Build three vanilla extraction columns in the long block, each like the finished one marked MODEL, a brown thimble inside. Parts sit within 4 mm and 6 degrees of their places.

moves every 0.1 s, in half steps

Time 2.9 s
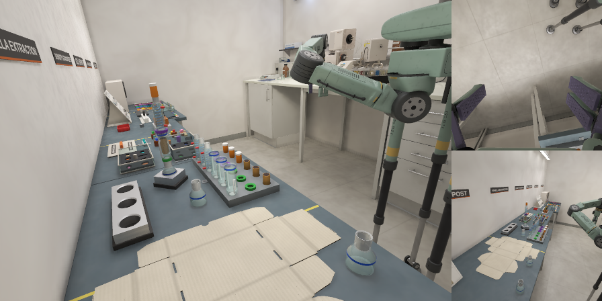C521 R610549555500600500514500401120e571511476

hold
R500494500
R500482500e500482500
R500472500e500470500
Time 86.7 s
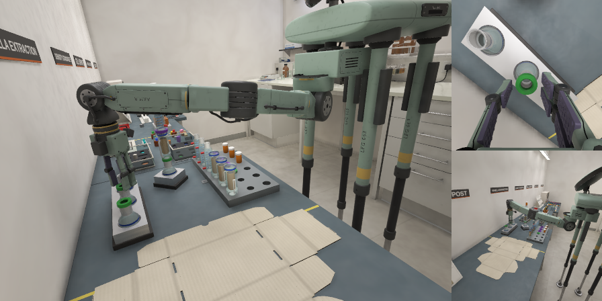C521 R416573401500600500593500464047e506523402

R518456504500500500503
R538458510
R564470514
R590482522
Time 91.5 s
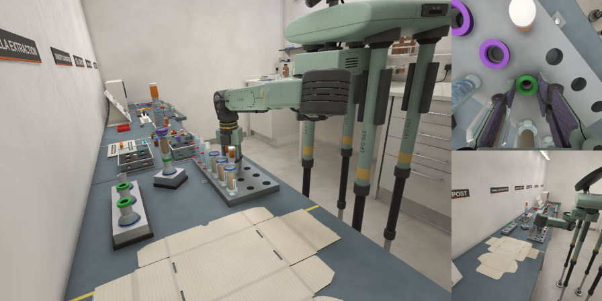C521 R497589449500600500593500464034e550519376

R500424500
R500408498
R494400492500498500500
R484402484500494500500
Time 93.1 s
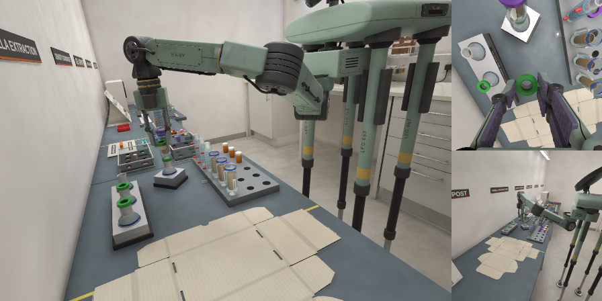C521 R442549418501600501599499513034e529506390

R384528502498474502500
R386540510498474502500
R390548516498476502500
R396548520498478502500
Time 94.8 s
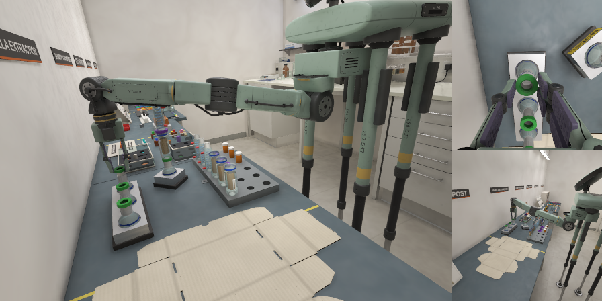C521 R405572424500600500591500541034e494522420

R500510500
R500508500
R500510500
R500510500
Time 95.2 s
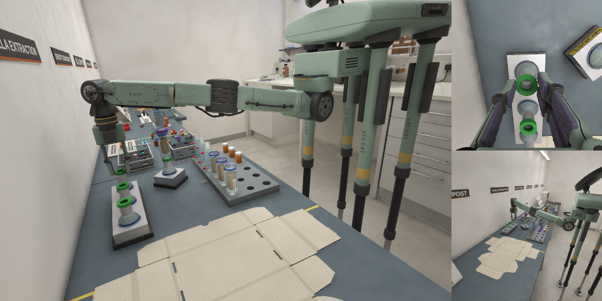C521 R405574424500600500591500541034e495523419

R500510500
R500508500
R500506500
hold
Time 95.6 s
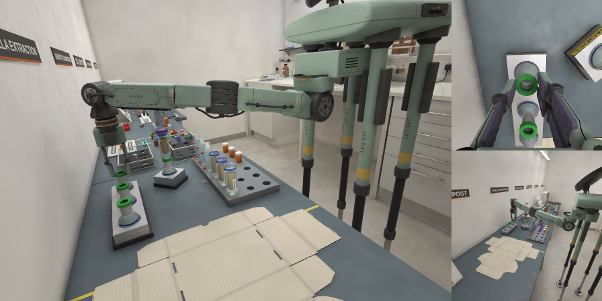C521 R405575424500600500591500541034e495523418

hold
R500500500500500500513
hold
hold
hold
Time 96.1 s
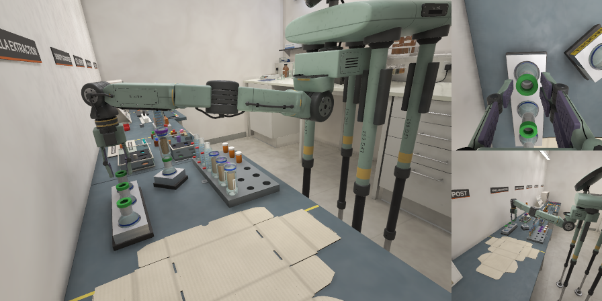C521 R405575424500600500591500541047e495523418

R500498500
R502480500
R506462498500500500505
R522456490
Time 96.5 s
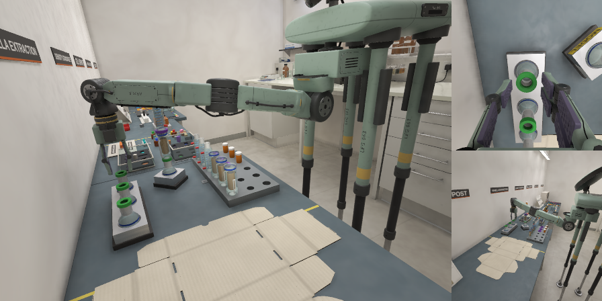C521 R405571424500600500591500541048e495522419

R542462480
R570478468
R590490464
R602498462
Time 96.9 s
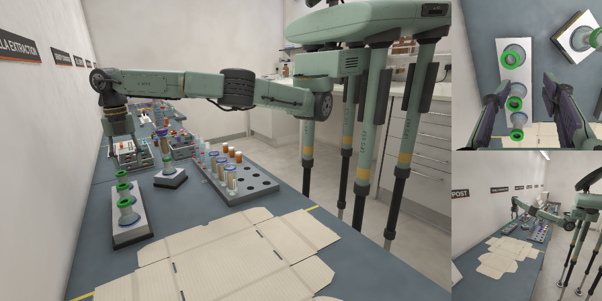C521 R418566418499600499591501541052e507516404

R606498468
R608498478e596476432
R610498490e596476442
R610498504e592478452
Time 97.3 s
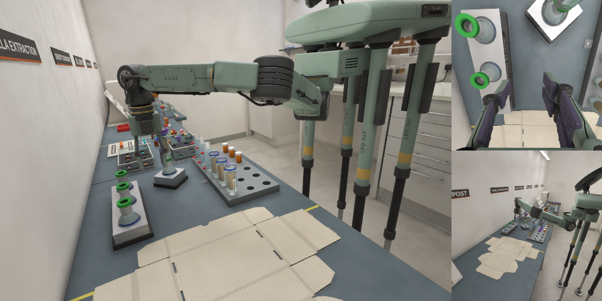C521 R440566413499600499591501541052e527511389

R612498516e590486458
R608500524e578512460
R602500526e572520464
R584500524
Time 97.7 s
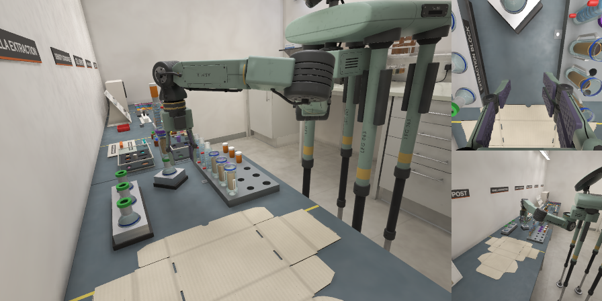C521 R460565417499600499591501541052e545512380

R560498516
R530498510
hold
hold
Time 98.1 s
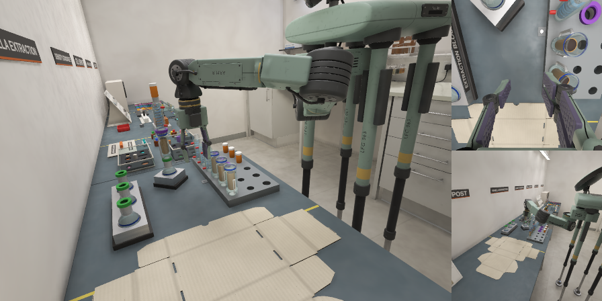C521 R470565420499600499591501541052e551511378

hold
B500501500
B506506500
B517515500
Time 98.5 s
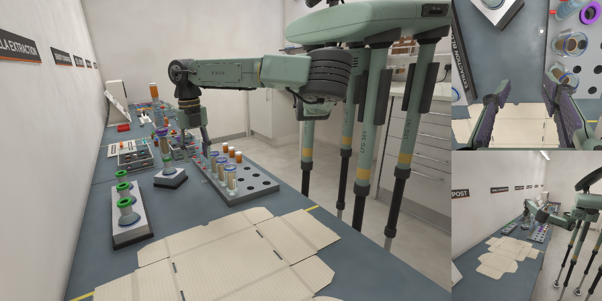C521 R470565419500600500591500541052e550511377

B529525500
B536531500
B536531500
B529526500
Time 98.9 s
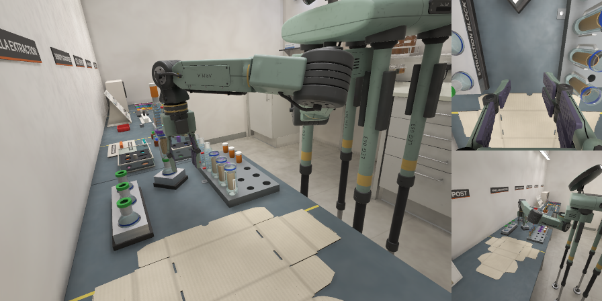C521 R463565403500600500591500541052e543511362

B518516500
hold
hold
hold
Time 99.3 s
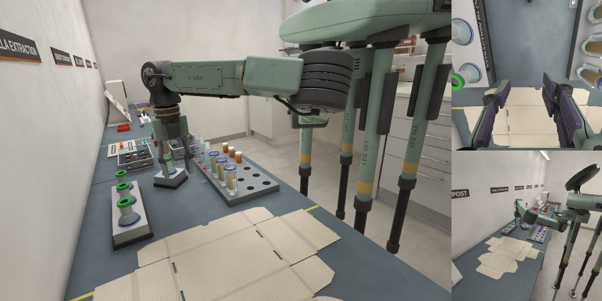C521 R460565397500600500591500541052e540511356

hold
hold
hold
hold
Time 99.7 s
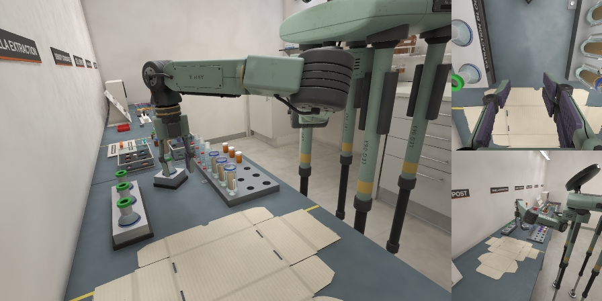C521 R460565398500600500591500541052e540511356

R516500506
R534500512
R558496520
R576496528
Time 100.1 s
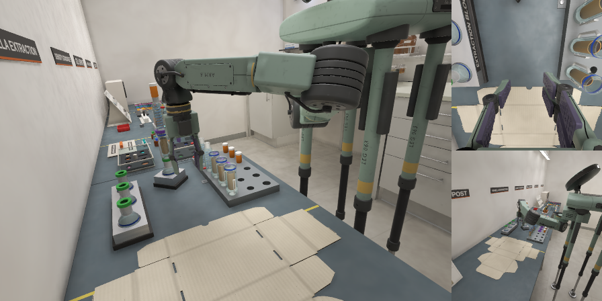C521 R469565401500600499591501541052e545511355

R588496532
R590498534
R592498534
R586498530
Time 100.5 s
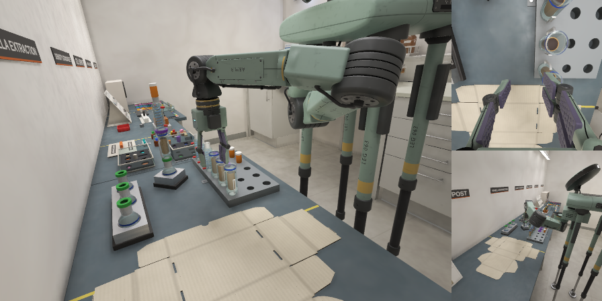C521 R487564408499600499591501541052e558510354

R570498524
R546498518
R524500510
hold
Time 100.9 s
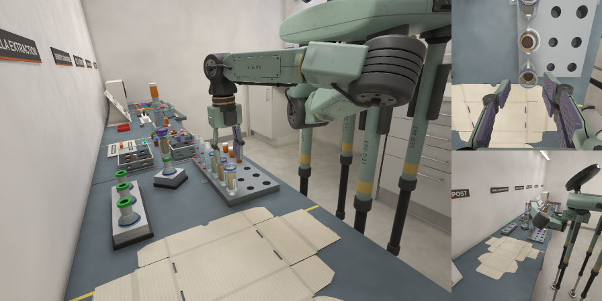C521 R496564411499600499591501541052e566510354

hold
hold
hold
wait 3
R500514502500502500500
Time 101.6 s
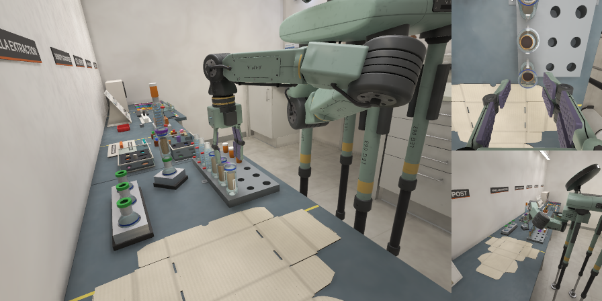C521 R496564411500600500591500541052e566510354

R502532502
R502550502
R500560500
R500558500
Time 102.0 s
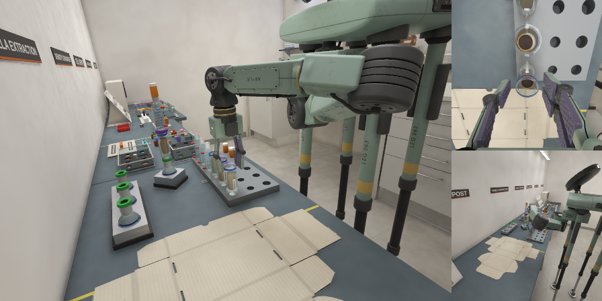C521 R496573411500600500592500540052e565513353

R500548500
R500536502
R500524502
R500512500
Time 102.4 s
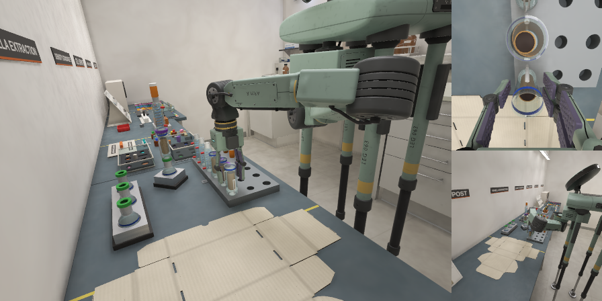C521 R496581411500600500592500540052e564516352

hold
hold
R500500500500500500479
hold
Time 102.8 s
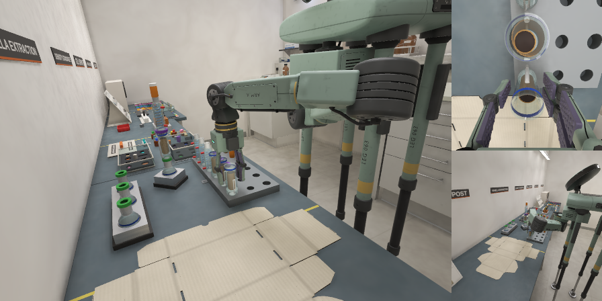C521 R496582411500600500592500540052e564517352

hold
hold
hold
hold
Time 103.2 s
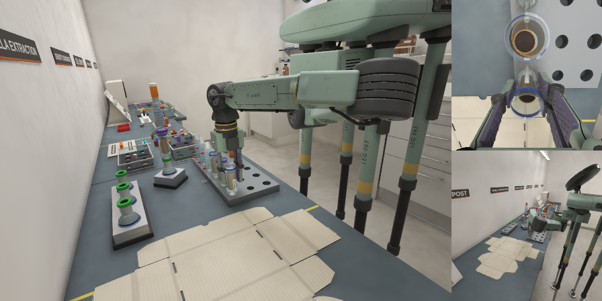C521 R496582411500600500592500540035e564517352

hold
hold
R500478500
R500454500
R500428500
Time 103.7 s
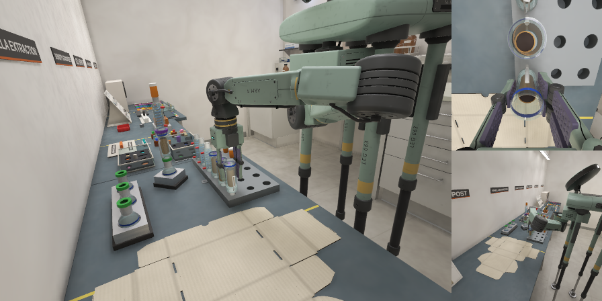C521 R496577411500600500592500540035e564515352

R496412498
R486402492
R472410486
R446424476
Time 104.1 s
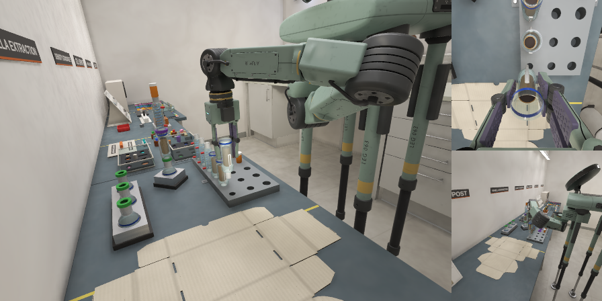C521 R493559409500600500592500540035e564508355

R424442466500498500500
R408466458
R402484456
R398492454
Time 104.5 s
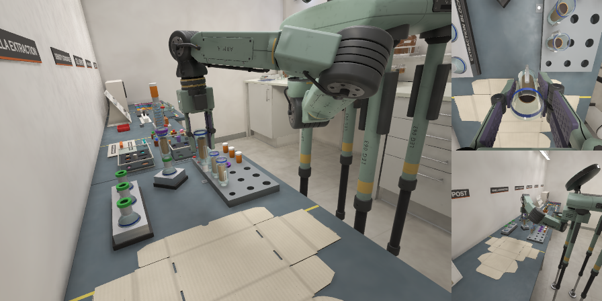C521 R475550402501600501591499541035e552505356

R396494452
R394494450498498502500
R398494452
R394494452498498502500
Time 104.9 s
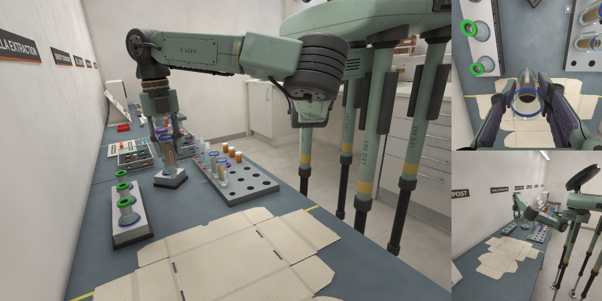C521 R454549392501600501591499542035e536506360

R396494452
R396496452
R404498456498498502500
R422506464
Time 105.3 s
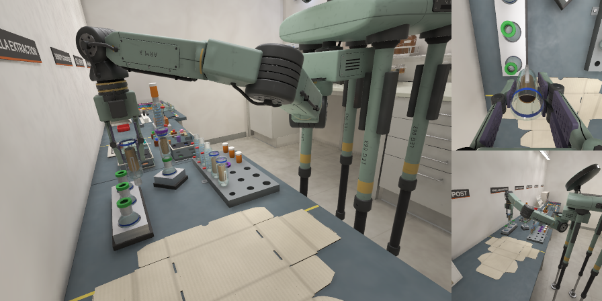C521 R434547383501600501591499542035e519508367

R444518474
R470532484
R488540492
R498530498
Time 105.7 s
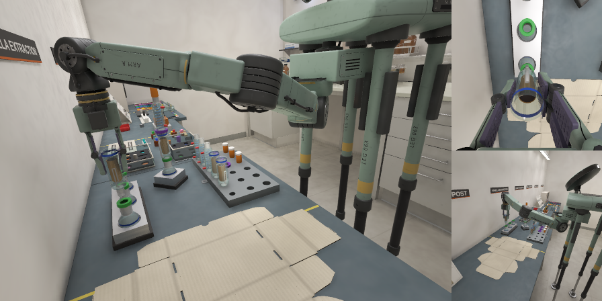C521 R426552379500600500590500543035e513511369

hold
hold
hold
R500502500
R502506500
